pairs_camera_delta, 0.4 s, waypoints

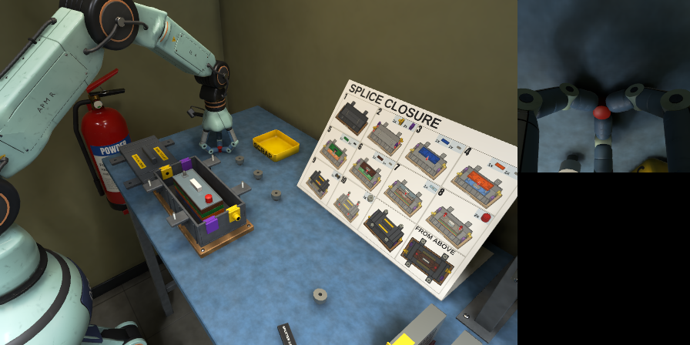R -121 -69 1065, 2 80 60, 81 -36 46, 11, tips 0 -15 132, 10 5 132, -12 7 132. Base. Camera 581, -2 -80 -60

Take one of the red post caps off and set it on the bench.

position x=+0 y=+0 z=+0 rotation rx=+0.2 ry=-0.2 rz=+0.2 grip=+17 thumb thumb_x=+0 thumb_y=-7 thumb_z=+0 index index_x=+9 index_y=+6 index_z=+0 middle middle_x=-7 middle_y=+5 middle_z=+0 | base forward=+0 left=+0 turn_left=+0.0
